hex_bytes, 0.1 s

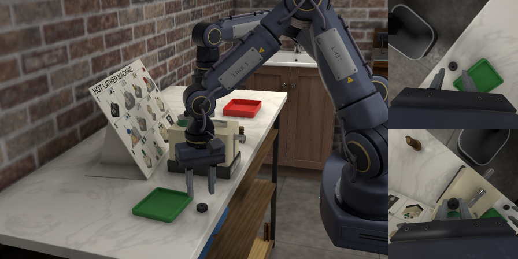R 31 392 1229, 0 100 0, 36 0 -93, 25. L 2 497 942, 0 100 -1, -96 0 -27, 42. Base. Camera 555, -1 34 94, 100 3 0

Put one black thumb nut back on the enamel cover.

7FF7FF840800800800D278008008008008008009F5800800800
